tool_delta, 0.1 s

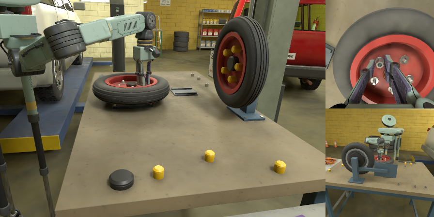R -71 258 1009, 0 100 0, -73 0 -69, 25. Base. Camera 357, 1 35 93, 100 -3 0

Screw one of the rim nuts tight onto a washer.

R500500501500500446500 B500500500
